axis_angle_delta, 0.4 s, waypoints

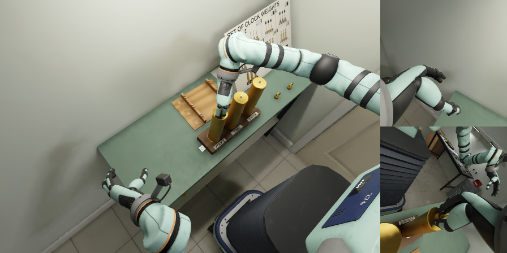R 480 2 243, 0 -1 -100, -54 84 -1, 12, tips 13 27 104, 20 50 105, 5 53 105. L 469 350 322, 63 -44 -64, -58 -82 0, 66, tips 13 0 105, 20 -79 106, 5 -79 105. Base. Camera 265 337 866, 34 -31 -89, -65 -76 2

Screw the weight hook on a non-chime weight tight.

right position: 0.0 0.0 0.0; rotation: 0.01 0.00 -1.00 50.0; gripper: 0.0; thumb: 0.3 2.2 -0.9; index: -0.2 -1.1 -0.4; middle: 0.0 -1.1 -0.5
left position: 0.0 0.1 -0.1; rotation: -0.02 0.93 -0.36 0.2; gripper: 6.7; thumb: 0.0 0.0 0.0; index: 0.0 0.0 0.0; middle: 0.0 0.0 0.0
base: 0.0 -0.1 0.0
